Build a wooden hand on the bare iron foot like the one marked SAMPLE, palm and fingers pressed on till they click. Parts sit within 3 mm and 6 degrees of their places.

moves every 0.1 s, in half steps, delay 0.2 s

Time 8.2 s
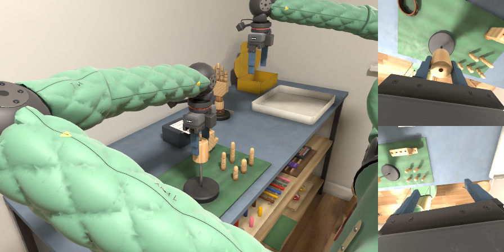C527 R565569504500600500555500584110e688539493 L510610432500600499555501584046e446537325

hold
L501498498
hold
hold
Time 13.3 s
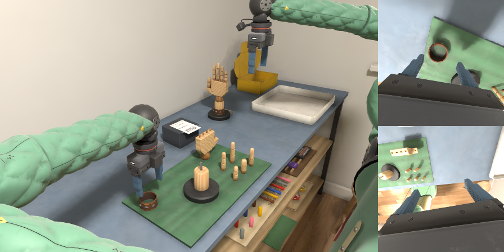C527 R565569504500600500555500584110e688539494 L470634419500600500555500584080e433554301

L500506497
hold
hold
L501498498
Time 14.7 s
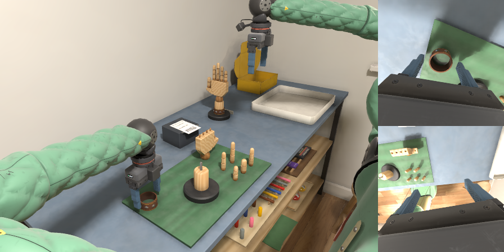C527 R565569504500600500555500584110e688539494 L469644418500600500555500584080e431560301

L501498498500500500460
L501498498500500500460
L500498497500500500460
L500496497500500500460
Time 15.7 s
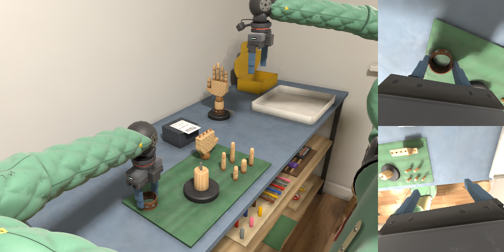C527 R565569504500600500555500584110e688539494 L469645418500600500555501584056e431560302

hold
L501478498
L506456502
L522432513
L540420526e517462534
L559416531e524454546
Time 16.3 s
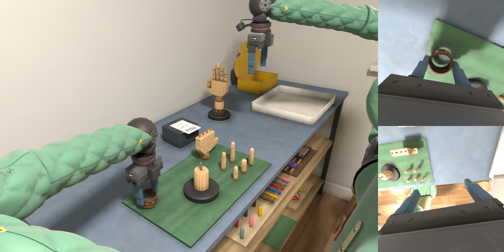C527 R565569504500600500555500584110e688539494 L469641419500600500555500584056e432558301

L571422528e524456549
L580430522e522462545
L589434516e526460547
L594446512501500498500e526466547
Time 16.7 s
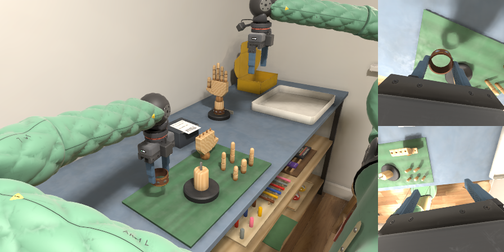C527 R565569504500600500555500584110e688540494 L480625425499600500555501584056e436549308

L600454511e528466554
L590478512
L574502513
L546526515
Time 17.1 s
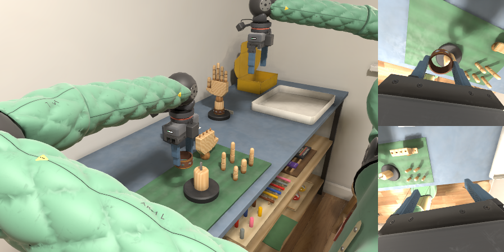C527 R565569504500600500555500584110e688539494 L499614428500600500555500584056e442539317

L521536515
L506532509
L503520502
L501510498
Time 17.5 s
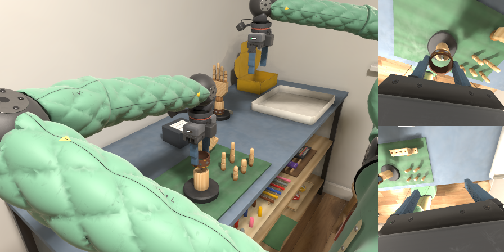C527 R565569504500600500555500584110e688539494 L510618432500600500555500584056e444540326

hold
L500500497
hold
Le504500508
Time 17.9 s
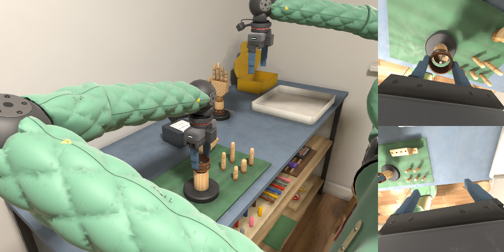C527 R565569504500600500555500584110e688539494 L510621432500600500555500584056e444541327

L502498497
L502498497
hold
hold
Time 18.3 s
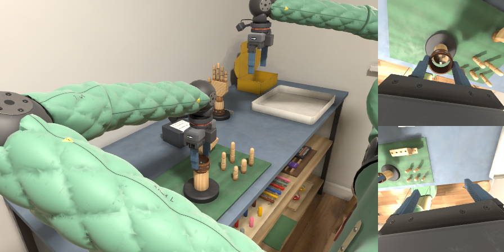C527 R565569504500600500555500584110e688539493 L510622432500600500555500584056e445541327

L500500497
L500504497
L501510498
L502518497
L502532497
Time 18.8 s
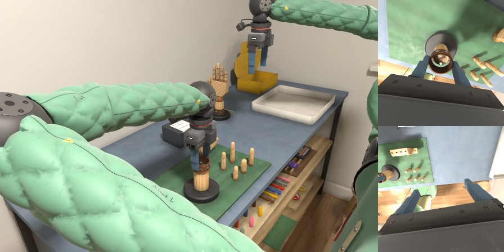C527 R565569504500600500555500584110e688539493 L510623432500600500555500584056e444541327

L500548497
L500560497e494530523
L500562497e494532523
L501546498
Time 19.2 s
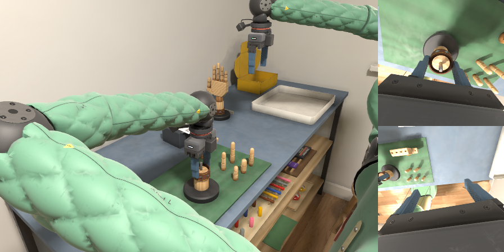C527 R565569504500600500555500584110e688539493 L510631432500600500555500584056e443545329

L501528498
L501510498
hold
L501500496
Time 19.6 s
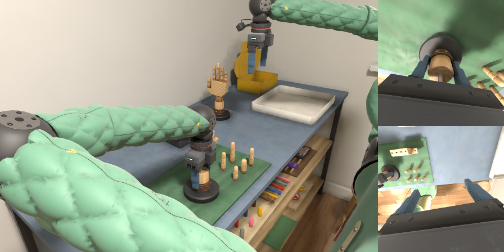C527 R565569504500600500555500584110e688539493 L510640432500600500555500584056e442549332

hold
R498498496500502500460 L501500496500500500517
R489506492500512500460
R476518486500524500460 L501496496500500500522
R468526483500532500460 L500474497
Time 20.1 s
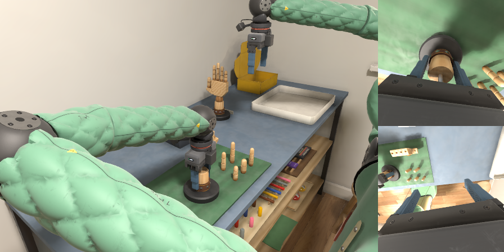C527 R564569504500600500556500583110e688539493 L510640432500600500555500584070e442549332

R465528480500536500470 L500450497
R465528480502538501500 L499422492e507470483
R465530480502538501500 L497404483e508460471
R465530480500538500500 L488400465e502462452
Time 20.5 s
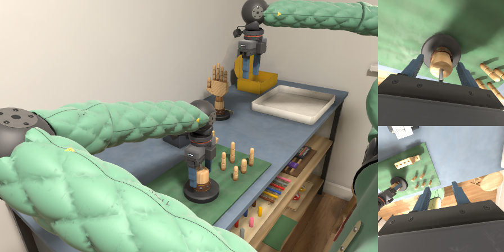C527 R558575501500600500574500568052e684533492 L510634432500600500555500584081e443547330

R465530480500538500500 L477414442e494472432
R464530482500538500500 L464434423e485486414
R464530482500538503500 L453450411e481496399
R464530482500538503500 L446462406e480504393
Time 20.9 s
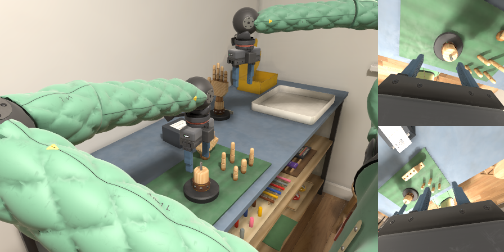C527 R550582497501600500589499545052e677524490 L506616424500600500555500584081e443539319

R465532483500538500500 L444466402e482510387
R465532483500538500500 L444466402e486514385
R465532480500538500500 L442468401e491518384
R467532481500536500500 L446472403e495522389
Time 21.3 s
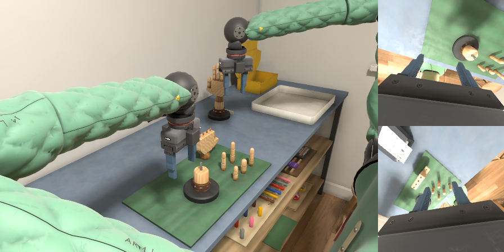C527 R542589494501600500598499519052e669517488 L495608405500600501555500584081e439538295

R465530483500536500500 L451476407e499524394
R465530483502538501500 L464484426e500522417
R465532483500538503500e441488507 L477492445e500518444
R464532482500538503500e445508523 L490496469
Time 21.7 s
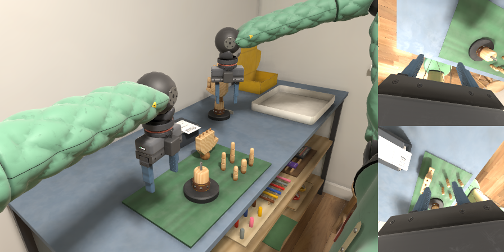C527 R535596491501600500600499492052e659510486 L484603385500600501555500584081e439541270

R464534485500538500500e445520533
R465532483500538500500e443520529
R464530482500538500500e446520528
R465528480500538503500e446520525
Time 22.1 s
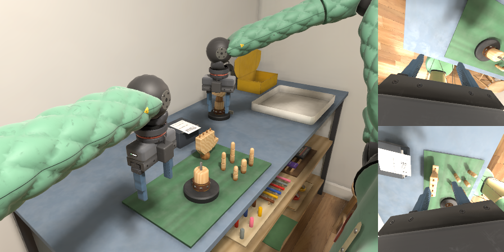C527 R527604488501600500594500465052e649510488 L482602380500600500555500584081e439544262

R465528480500536503500e446522528
R467526481500528500500e446524528
R468526483500520500500e446516518
R479522488500512500500
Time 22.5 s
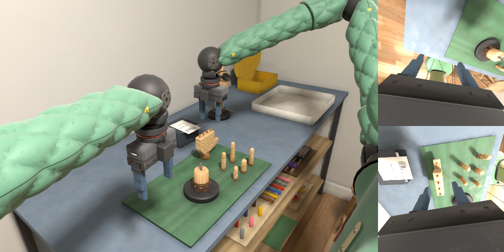C527 R520610484500600500582500442052e641513493 L482602380500600500555500584081e439543262

R493514493
R501508496
R501504498
hold
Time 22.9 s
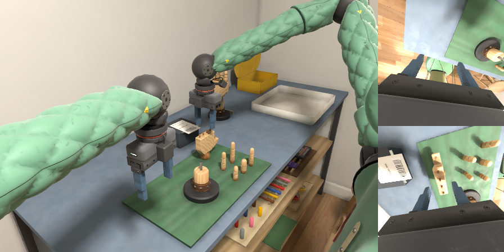C527 R516615482500600500577500436052e634515495 L482602380500600500555500584081e439543262

hold
hold
hold
hold
hold
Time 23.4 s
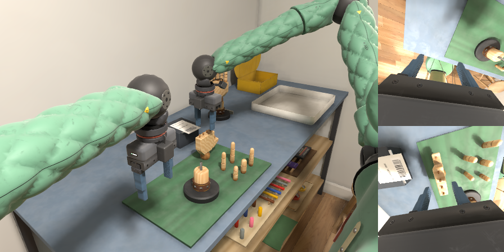C527 R516616483500600500577500436052e634515495 L482602380500600500555500584081e439543262

R502496497
R503494495
hold
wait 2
R500516497
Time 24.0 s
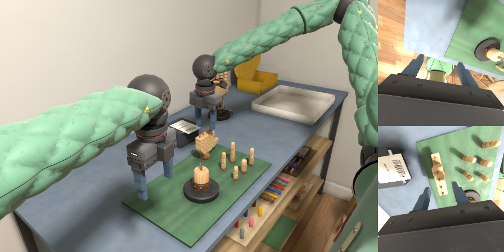C527 R516615482500600500577500436052e634515495 L482602380500600500555500584081e439543262

R501538498
R501562498
R501574498e467540533
R501562498e476556542
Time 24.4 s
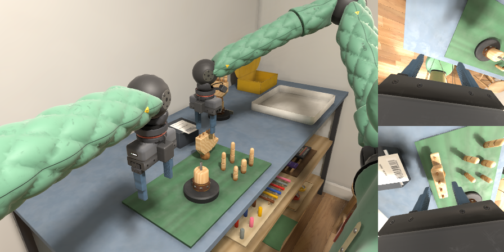C527 R516621482500600500577500436052e633516496 L482602380500600500555500584081e439543262

R501542498e483544532
R501518498
hold
hold
